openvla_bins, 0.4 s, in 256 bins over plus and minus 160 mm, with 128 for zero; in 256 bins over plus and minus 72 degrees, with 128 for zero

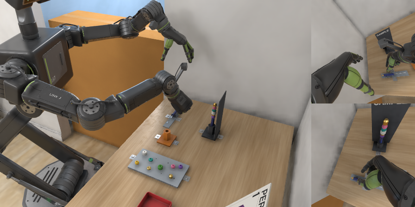R 114 2 1171, -6 17 98, 77 63 -6, 10, tips 15 29 125, 15 64 126, 6 44 75, -10 40 66, -22 39 59. L 89 -190 1127, 1 83 56, -99 -7 12, 96, tips 15 12 123, 21 -106 124, 4 -106 125, -13 -107 122, -28 -104 102. Base. Camera 1515, -1 -83 -56

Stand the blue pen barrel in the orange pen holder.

123 138 142 128 129 128 27 128 128 128 128 128 128 128 128 128 128 128 128 128 128 128 128 128 128 128 128 128 255 128 128 128 128 128 128 128 128 128 128 128 128 128 128 128 128 128 128
